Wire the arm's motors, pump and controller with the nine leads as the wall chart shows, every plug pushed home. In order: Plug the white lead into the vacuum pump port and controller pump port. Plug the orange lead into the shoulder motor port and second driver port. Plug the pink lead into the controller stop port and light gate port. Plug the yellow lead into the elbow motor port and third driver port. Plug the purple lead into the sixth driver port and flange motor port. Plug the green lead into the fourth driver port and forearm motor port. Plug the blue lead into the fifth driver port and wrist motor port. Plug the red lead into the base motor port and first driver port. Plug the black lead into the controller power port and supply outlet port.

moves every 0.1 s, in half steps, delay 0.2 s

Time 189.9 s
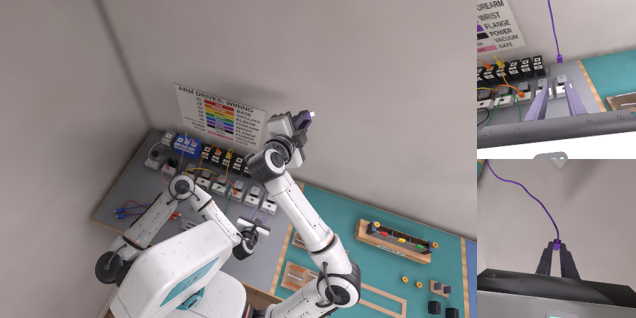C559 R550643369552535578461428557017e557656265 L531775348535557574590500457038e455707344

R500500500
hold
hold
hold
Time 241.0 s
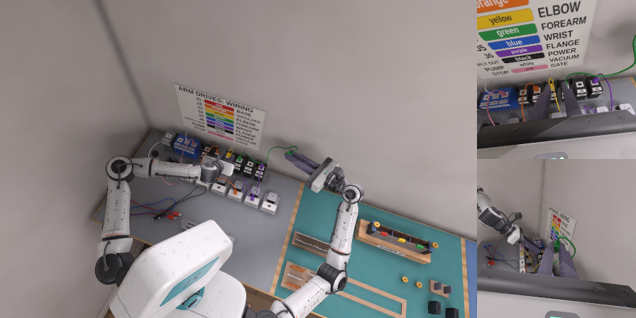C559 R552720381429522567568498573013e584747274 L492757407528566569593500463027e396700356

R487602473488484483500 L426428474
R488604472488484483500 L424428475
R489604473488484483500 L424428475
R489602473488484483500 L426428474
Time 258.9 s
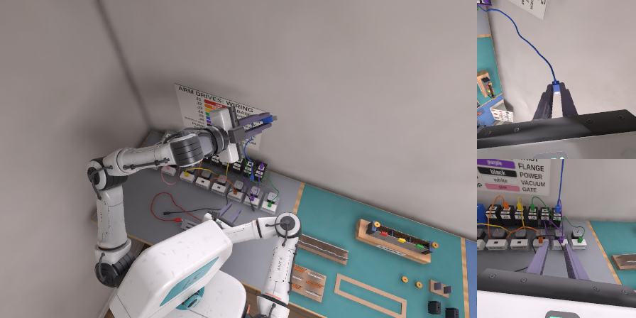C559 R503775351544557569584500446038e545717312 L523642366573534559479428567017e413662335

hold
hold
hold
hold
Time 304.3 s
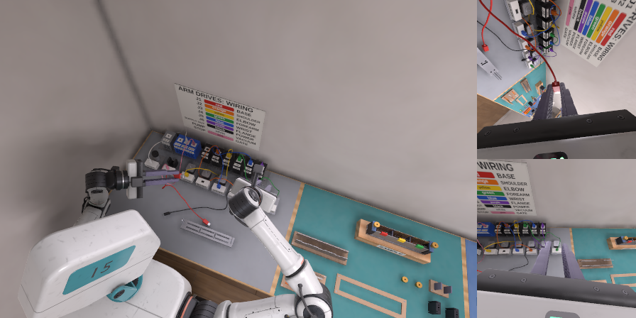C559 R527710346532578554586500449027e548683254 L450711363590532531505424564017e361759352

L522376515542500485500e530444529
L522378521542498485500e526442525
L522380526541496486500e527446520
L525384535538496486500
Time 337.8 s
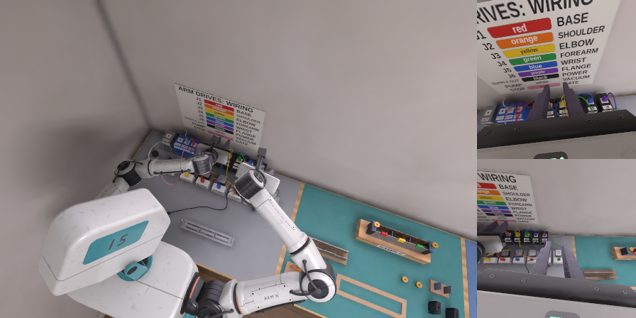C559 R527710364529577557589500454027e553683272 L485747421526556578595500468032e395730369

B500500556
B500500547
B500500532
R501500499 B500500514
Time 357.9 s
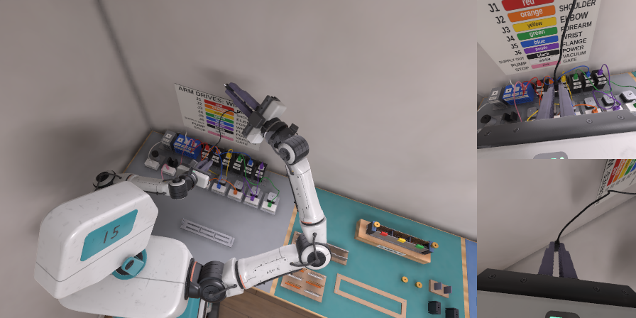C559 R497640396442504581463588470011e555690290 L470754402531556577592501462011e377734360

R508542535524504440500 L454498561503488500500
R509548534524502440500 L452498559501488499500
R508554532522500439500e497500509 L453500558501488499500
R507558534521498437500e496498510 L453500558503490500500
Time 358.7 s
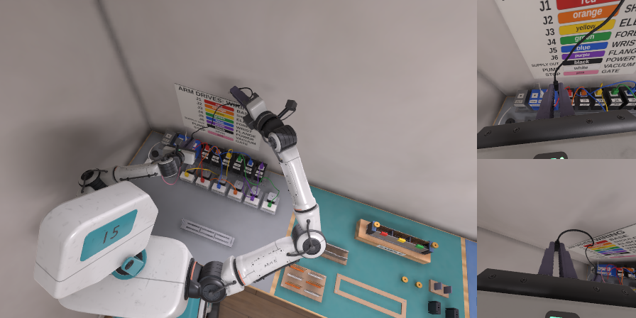C559 R500662410455524586548588500011e553690296 L450754427519554582597501477011e365734362

R509588537515490437500 L451512564503488500500
R508598535514488439500 L449522562501488499500
R509610534513488440500e503518508 L453536555501490499500
R509618531510486443500e504520507 L459548549504490498500
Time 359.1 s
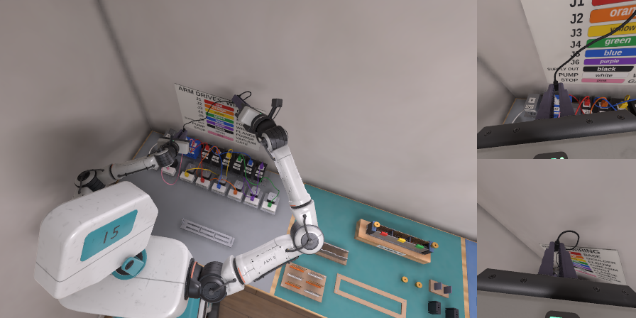C559 R503684419463535586585550516011e553694299 L438758443510552585599500488011e361735361

R508620524509486447500e506524506 L469562539504490498500
R506622520507486449500e504524507 L477574527503492500500
R505614515506488456500e504522504 L485580516503492500500
R505600513503490467500e503520506 L492576509503492500500
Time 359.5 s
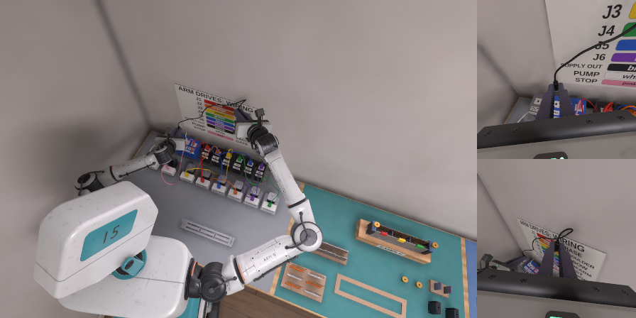C559 R504711424470544585595511528011e554699300 L431773450505551586600500495011e361741360

R503570508501494482500 L497558503
R502542504 L500538500
R500518500 L499518499
hold
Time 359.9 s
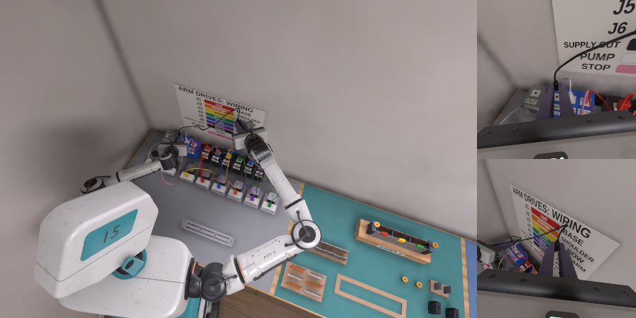C559 R505724426473546584595500531011e555702301 L431783451502550587600500497011e363747358

R500500500
hold
hold
hold
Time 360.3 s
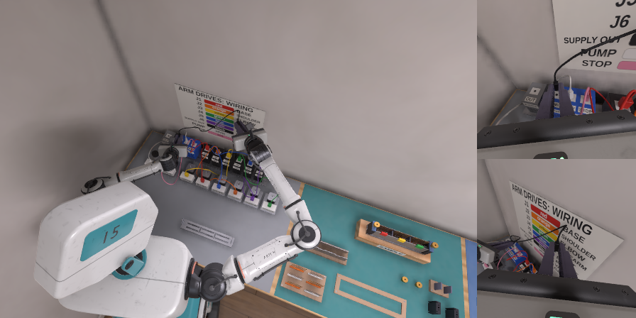C559 R505725426473546584595500531011e555703301 L431784451503550587600500497011e363747357

hold
hold
hold
hold
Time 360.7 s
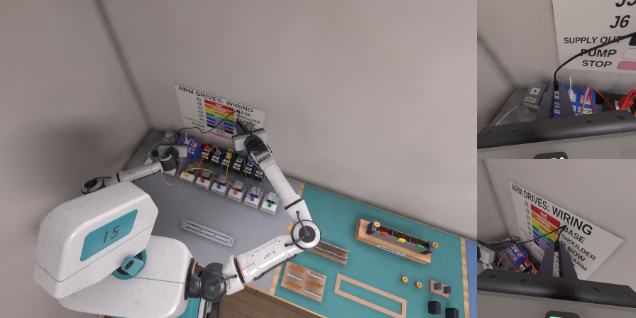C559 R505725426473546584595500531011e555703301 L431784451503550587600500497011e363747357

L499502501
L496506502494500500500
L494510500492500500500
L496510499494500500500
L497510500
L499512501
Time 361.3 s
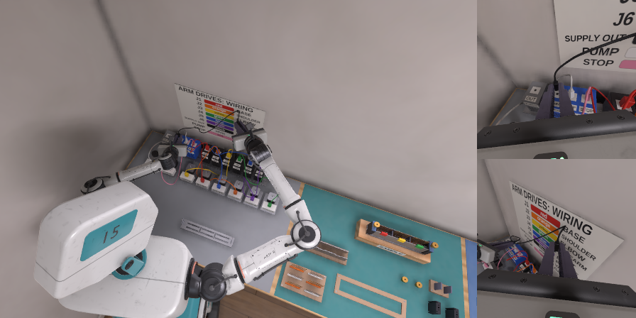C559 R505725426473546584595500531011e555703301 L430786451502553585600500497011e363747358

L500512500
L501512499
L500512500
L500514500
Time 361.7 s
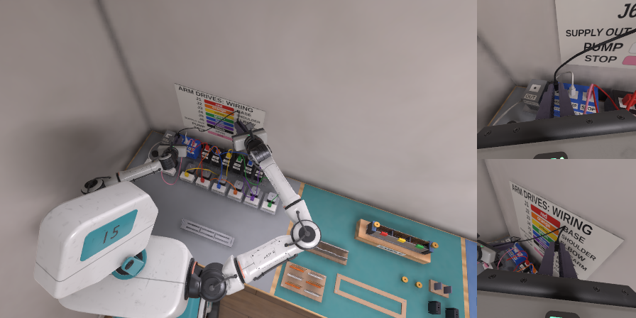C559 R505725426473546584595500531011e555703301 L430788451502553585600500497011e363748357

L500516500
L500520500
L500524500
L500528500
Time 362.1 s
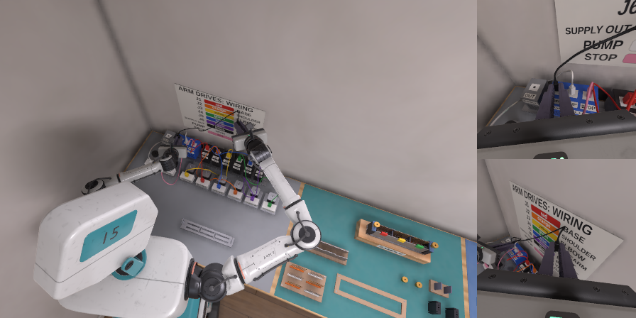C559 R505725426473546584595500531011e555702301 L430789451502552586600500497011e363748357

L500530500
L500534500
L500534500
L499536499
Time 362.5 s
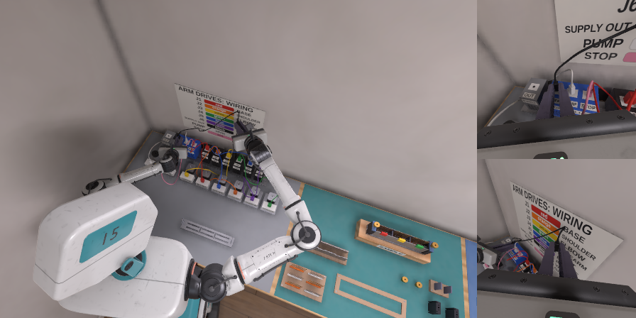C559 R505725426473546584595500531011e555703301 L430790451502551586600500497011e363749356

L499542499
L500544500
L500546500
L500550500
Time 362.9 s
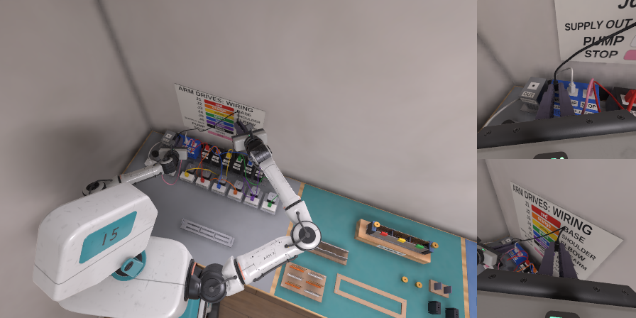C559 R505724425473546584595500531011e555703301 L430791451502549587600500497012e364750356

L499550499
L500506506500500500500
hold
hold
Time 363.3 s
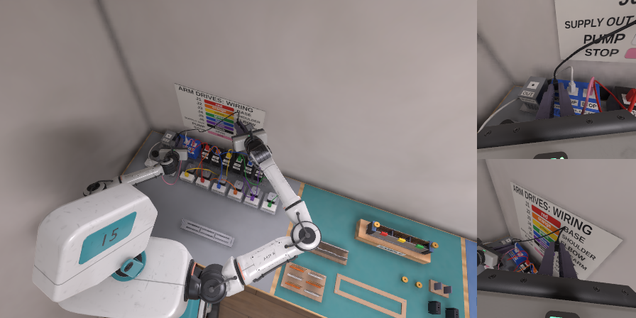C559 R505724425473546584595500531011e555703301 L430792451502549587600500497011e364751356

hold
hold
hold
L500502503
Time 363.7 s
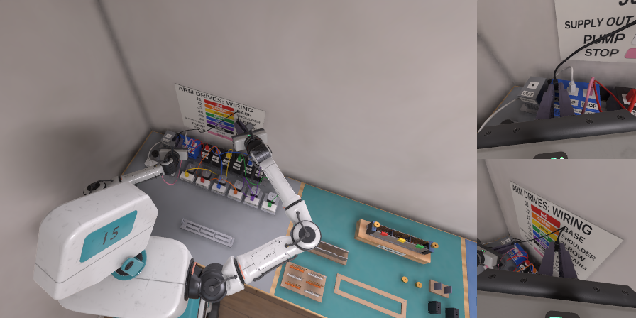C559 R505724426473546584595500531011e555703301 L430792451502549587600500498011e364750356

hold
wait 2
L500500500
hold
hold
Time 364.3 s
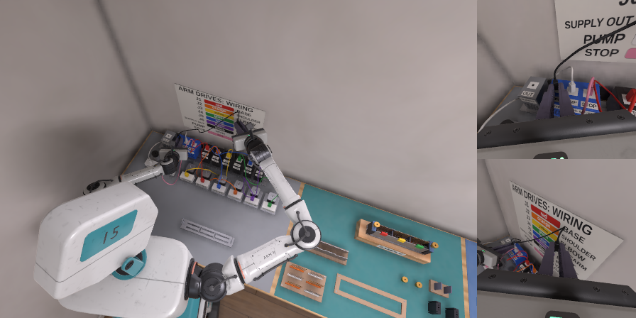C559 R505725426473546584595500531011e555703301 L430792451502549587600500497011e363750356

hold
hold
L500500500500500500510
hold
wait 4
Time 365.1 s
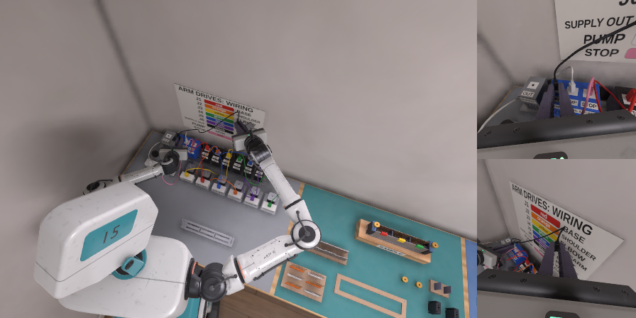C559 R505725426473546584595500531011e555703301 L430792451502549587600500497021e363750356

L500492494
L498478484499500501500
L499450472
L497416459
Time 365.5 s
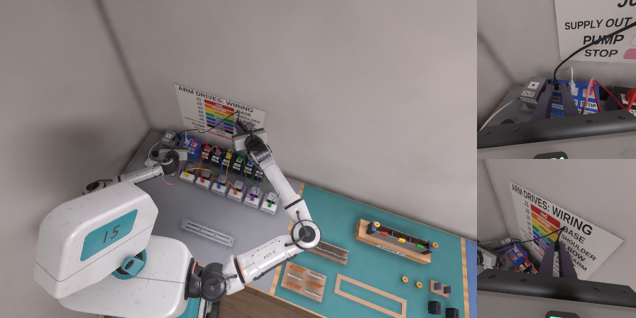C559 R505725426472546584595500531011e555703301 L430789450502549587600500497021e362750356

R489506503 L499394455
R471518511 L498384462
R444532521 L498380470
R416544531 L498378476
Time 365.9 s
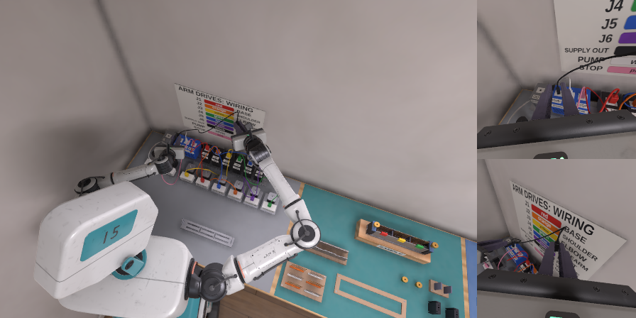C559 R502727427472546584595500531011e554702303 L429768441502549587600500497021e357742359

R398552535 L501378479
R393552537e450504573 L499378480
R393552537 L499378480
R392554535 L499376480
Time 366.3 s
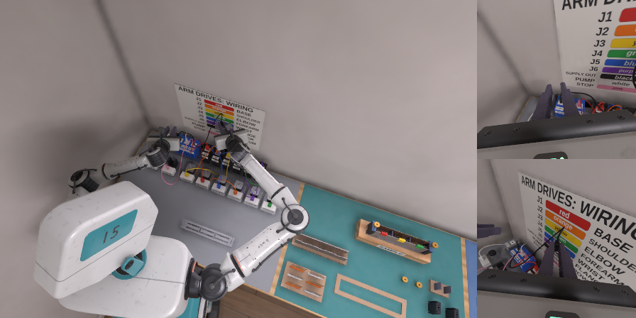C559 R481737435473547584595500531011e545703318 L429741436502549587600501497021e357730362

R393554537 L498378482
R395554538e423530567 L500378483
R395554538 L500378483
R393554537 L498378482
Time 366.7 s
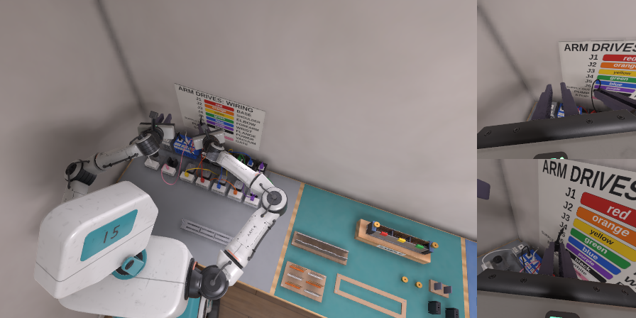C559 R458749443472547584595500531011e530709334 L429714432502549587600501497021e361715363

R393554537 L498378482
R395554538e394538542 L499378480
R398558538 L498382482
R399562537 L498392482
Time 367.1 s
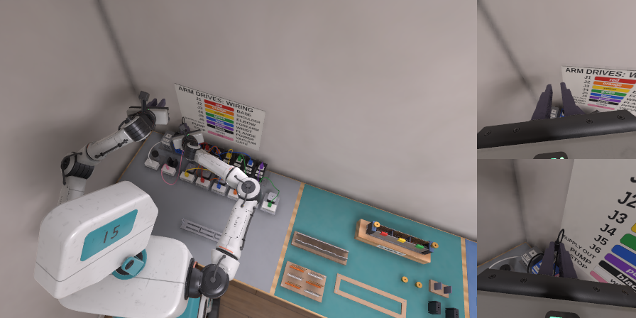C559 R434762451472547584595500531011e508718345 L429687428502550587600501497021e367698360

R413570531 L500414486501500499500
R434578523 L500442492
R461572515 L500470497
R485554507500500500500 L500490500
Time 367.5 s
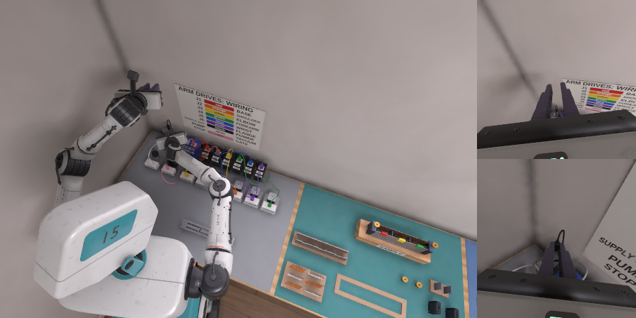C559 R413779458472547584595500531011e484729348 L428667424502550587600500498021e372685356

R502530504
R504514501
hold
hold
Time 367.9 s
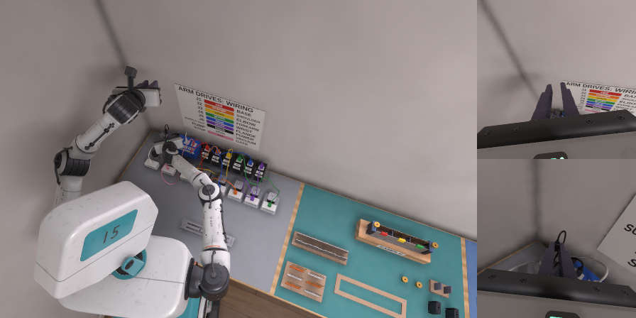C559 R413784459472546584595500531011e478734347 L428667424502549587600500497021e372684355

hold
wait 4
R491500497500494500500
R479500493500488500500
R461504488500480500500e492490500
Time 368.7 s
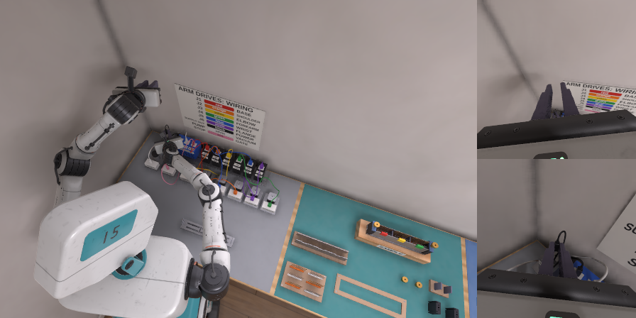C559 R412785459471547584594500533011e479734347 L428667424502549587600500497021e372684355

R449506482500474500500
R447504480500474500500 L500500500
R449506482500474500500
R459504486500478500500e477494498
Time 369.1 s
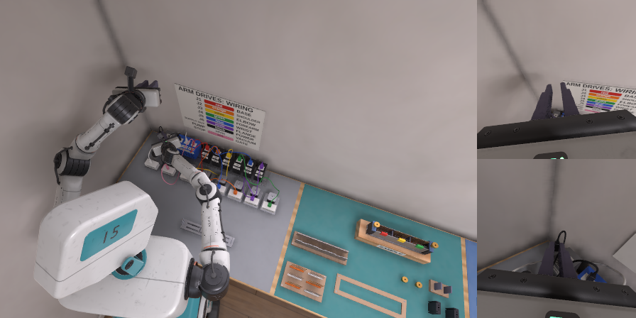C559 R402786455457547577587500548011e476733347 L428667424502549587600500497021e372684355

R471498489500484500500
R490498496500494500500
R507500501500504500500
R521500507500512500500
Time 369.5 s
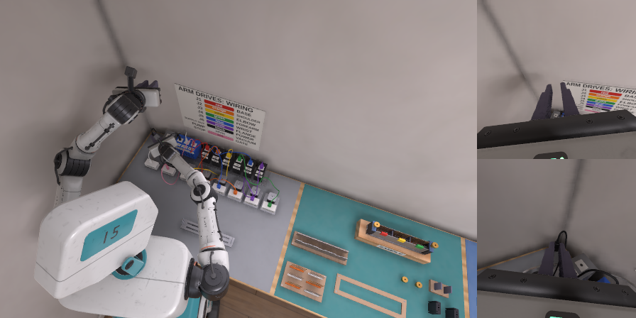C559 R396786453449546572582500558011e472732346 L428667424502549587600500497021e373684355

R534498510500516500500
R543498516500520500500e521504501
R546496519500524500500e514504500
R544494517500524500500e511504500
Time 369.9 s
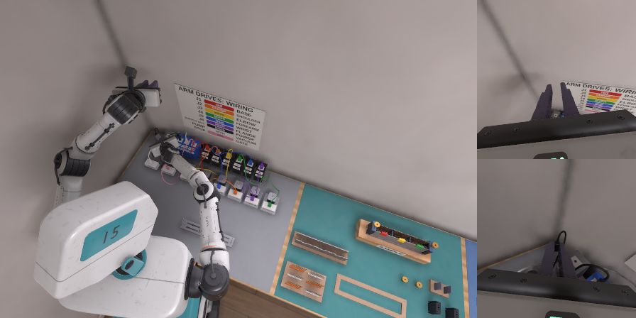C559 R403786456457547577587500549011e476732347 L428667424502549587600500497021e373684355

R541494514500522500500
R533496512500518500500
R523500508500512500500
R513500504
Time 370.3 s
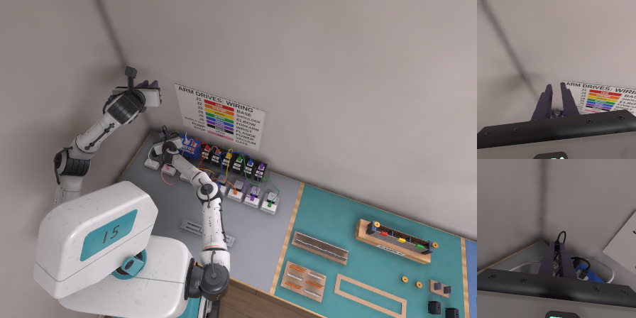C559 R411784459470547583594500534011e478733347 L428667424502549587600500497021e372684355

hold
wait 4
R499502499
hold
hold
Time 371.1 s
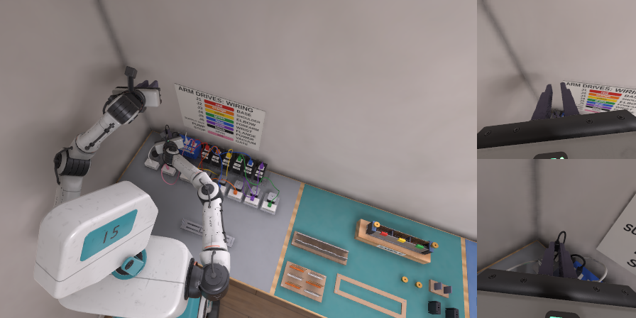C559 R413784459472547584595500532011e478733347 L428667424502549587600500497021e372684355

hold
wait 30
R489500497500496500500
R477500492500488500500
R461500485500480500500
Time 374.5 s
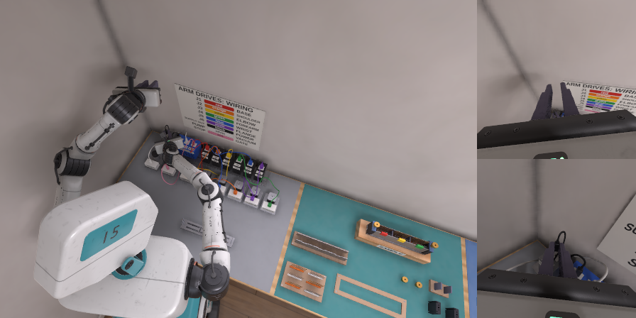C559 R413785459472547584595500532011e478733347 L428667424502549587600500497021e372684355

R450502483500474500500
R446508482500474500500
R449512482500474500500
R460512484500478500500
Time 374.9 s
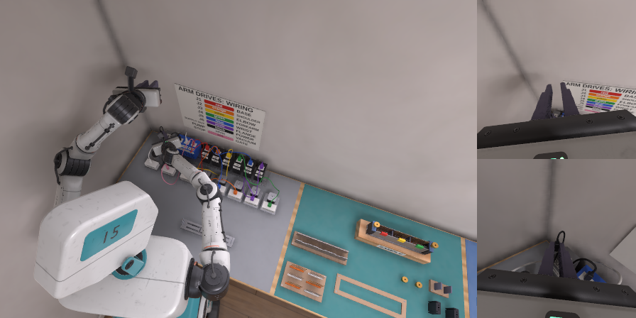C559 R404785456459547578589500547011e475732347 L428667424502549587600500497021e372684355

R471506489500484500500
R491504497500496500500
R510502504501504501500
R523500508501510501500e510484504
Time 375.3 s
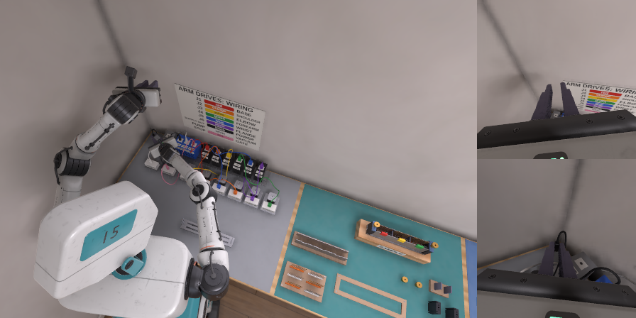C559 R396787453448547572581500558011e471732346 L428667424502549587600500497021e372684355

R530500509500516500500e516494504
R534500510500518500500e523512502
R537500513500518500500e518514501
R539500515500518500500
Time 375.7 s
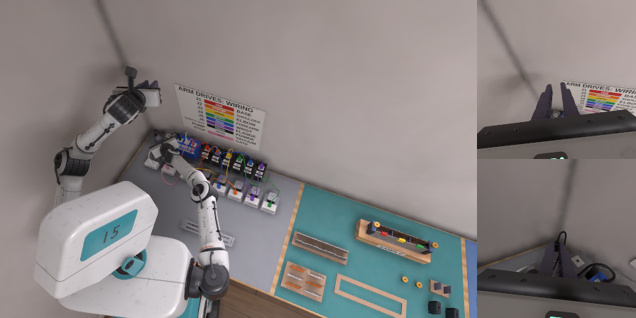C559 R401787455455546576586500551011e475732347 L428667424502549587600500497021e372684355

R536498512500518500500 L500500500
R533500512500516500500
R529502511500514500500
R523502508500512500500
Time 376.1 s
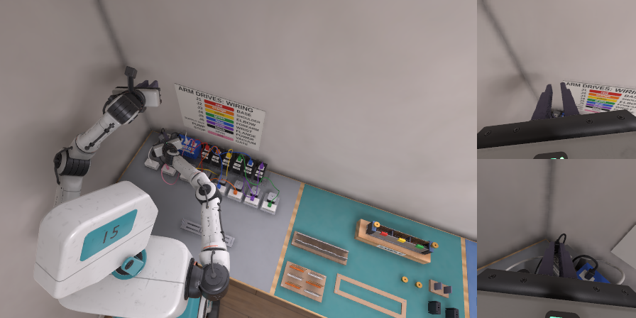C559 R409787457465546582592500539011e477734347 L428667424502549587600500497021e372684355

R517500505501508499500
R513498504501504499500
R506500503500502500500
R501500501
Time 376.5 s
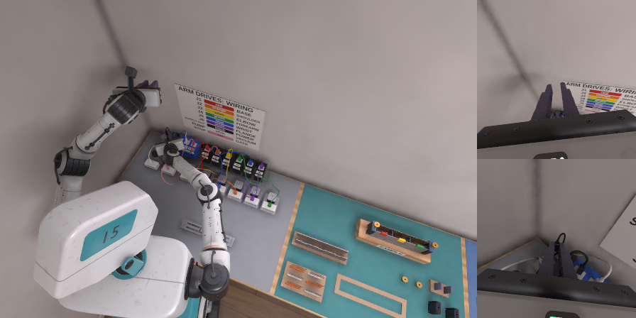C559 R413787459472546584595500532011e478734347 L428667424502549587600500497021e372684355

hold
hold
hold
R499500501
R496500504
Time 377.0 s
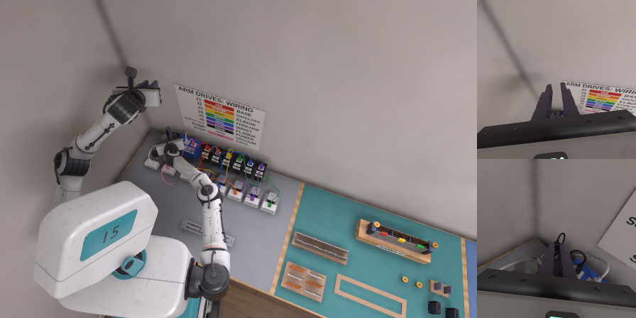C559 R414787459472546584595500531011e478734347 L428667424502549587600500497021e372684355

R494500506
R493500504
R494502503
R499504501
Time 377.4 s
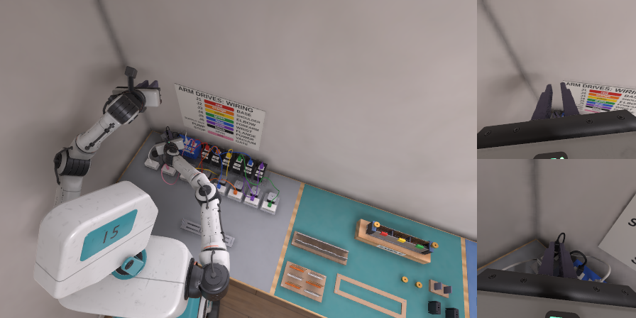C559 R413787460472546584595500532011e475734346 L428667424502549587600500497021e372684355

R500504500
R500504500
R499504499
R499506499
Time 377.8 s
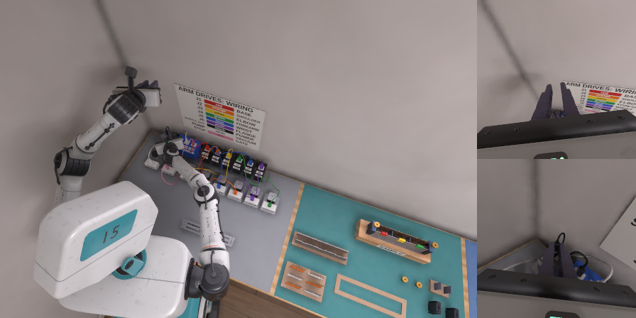C559 R413788460472546584595500531011e475735346 L428667424502549587600500497021e372684355

R500506500
R500508500
R500510500
R500502500
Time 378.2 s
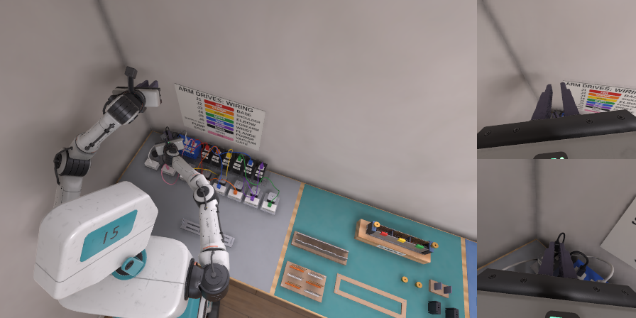C559 R412788460472545585595500531011e474736346 L428666424502549587600500497021e372684355

hold
hold
hold
hold
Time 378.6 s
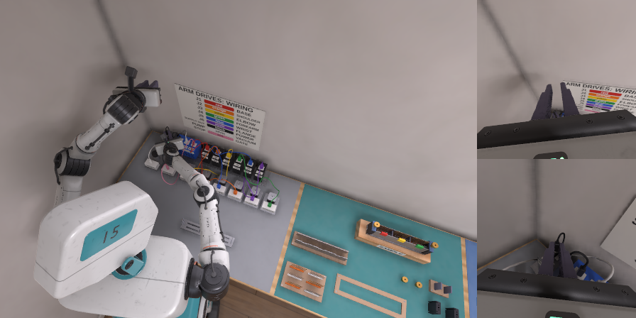C559 R412788460472546585595500531011e474735346 L428667424502549587600500497021e372684355

hold
R500500500499500501500
hold
R508500494
R517500488
R521500487
